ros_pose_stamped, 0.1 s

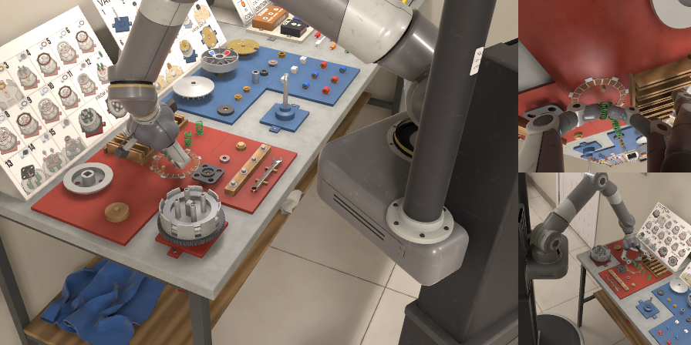R 596 222 44, 27 -34 -90, 96 21 21, 9, tips 0 -18 158, 30 114 165, 0 15 160, -30 97 176. Base. Camera -438 689 862, 65 -45 -61, -57 -82 1
pose: {position: {x: 0.5959, y: 0.2224, z: 0.0438}, orientation: {x: 0.628, y: 0.745, z: -0.043, w: 0.219}}
gripper: {position: 0.0088}
thumb: {thumb_x: 0.0000, thumb_y: -0.0176, thumb_z: 0.1581}
index: {index_x: 0.0303, index_y: 0.1141, index_z: 0.1648}
middle: {middle_x: 0.0000, middle_y: 0.0145, middle_z: 0.1603}
ring: {ring_x: -0.0303, ring_y: 0.0970, ring_z: 0.1757}
base: {forward: 0.0000, left: 0.0000, turn_left: 0.000}

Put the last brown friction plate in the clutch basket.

pose: {position: {x: 0.5899, y: 0.2254, z: 0.0686}, orientation: {x: 0.629, y: 0.745, z: -0.045, w: 0.218}}
gripper: {position: 0.0000}
thumb: {thumb_x: 0.0000, thumb_y: -0.0132, thumb_z: 0.1554}
index: {index_x: 0.0303, index_y: 0.1061, index_z: 0.1698}
middle: {middle_x: 0.0000, middle_y: 0.0064, middle_z: 0.1559}
ring: {ring_x: -0.0303, ring_y: 0.0968, ring_z: 0.1759}
